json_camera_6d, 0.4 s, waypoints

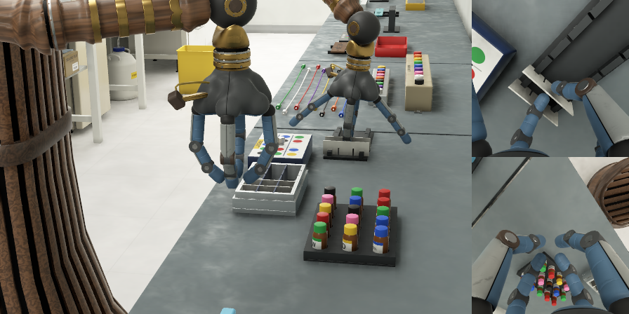R -3 27 1315, 2 95 31, 14 -31 94, 29, tips 0 -24 179, 24 0 179, 0 24 178, -24 0 178. L 288 -52 2017, -9 94 33, 25 -30 92, 12, tips 0 16 179, 145 0 158, 0 -16 179, -146 0 157. Camera 625, -2 -95 -31
{"right": {"position": [-0.003, 0.027, 1.315], "rotation": [-0.990, -0.027, 0.141, 0.142, -0.311, 0.940], "gripper": 0.029, "thumb": [0.000, -0.024, 0.179], "index": [0.024, 0.000, 0.179], "middle": [0.000, 0.024, 0.178], "ring": [-0.024, 0.000, 0.178]}, "left": {"position": [0.288, -0.052, 2.017], "rotation": [-0.964, -0.161, 0.210, 0.251, -0.299, 0.921], "gripper": 0.012, "thumb": [0.000, 0.016, 0.179], "index": [0.145, 0.000, 0.158], "middle": [0.000, -0.016, 0.179], "ring": [-0.146, 0.000, 0.157]}}

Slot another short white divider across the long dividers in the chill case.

{"right": {"position": [-0.003, 0.027, 1.315], "rotation": [-0.990, -0.026, 0.141, 0.142, -0.310, 0.940], "gripper": 0.029, "thumb": [0.000, -0.024, 0.179], "index": [0.024, 0.000, 0.179], "middle": [0.000, 0.024, 0.179], "ring": [-0.024, 0.000, 0.179]}, "left": {"position": [0.287, -0.052, 2.018], "rotation": [-0.966, -0.158, 0.202, 0.242, -0.301, 0.922], "gripper": 0.007, "thumb": [0.000, 0.012, 0.179], "index": [0.145, 0.000, 0.158], "middle": [0.000, -0.013, 0.179], "ring": [-0.146, 0.000, 0.157]}}
